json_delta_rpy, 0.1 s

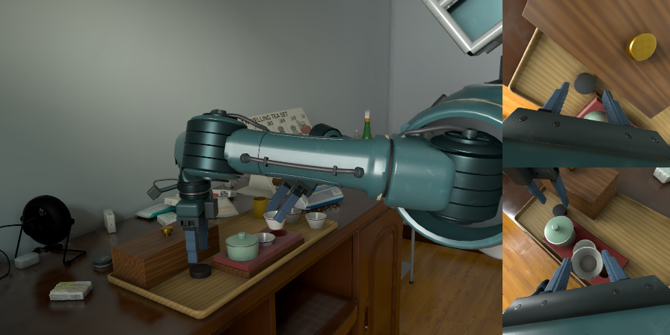R 496 -38 101, 39 46 -80, 77 -64 0, 57. L 571 151 60, 1 0 -100, 43 -90 0, 62. Base. Camera -59 784 438, 59 -78 -22, -80 -59 -4

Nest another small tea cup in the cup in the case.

{"right": {"position": {"x": 4.5, "y": 7.4, "z": -1.7}, "grip": 0.47}}
